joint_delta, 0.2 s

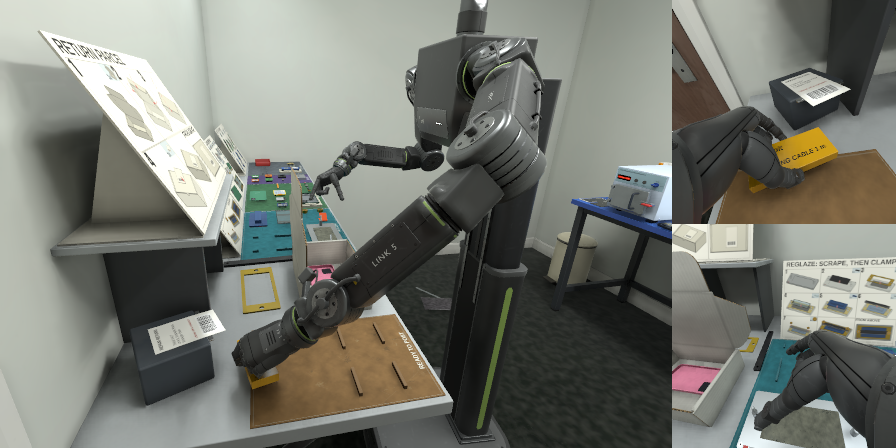R joints -27 29 6 127 53 -50 25, 369 -189 1009, 6 67 -74, 100 -9 0, 61, tips 13 -11 103, 13 89 104, 5 37 63, -8 34 56, -18 33 50. L joints 53 58 -100 65 50 5 80, 549 389 897, 19 -48 -86, -94 -34 -2, 27, tips 13 -11 104, 13 -64 105, 5 -37 53, -8 -34 48, -18 -34 43. Torso joints 908. Base. Camera 484 883 1326, -13 -93 -35, -99 13 2

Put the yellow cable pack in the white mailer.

R499500500501500500500501t500500500i501500500m500500500r500500500l500500500 L459535564554496475467485t501490499i501509498m500500501r500499499l500499499 B500500500
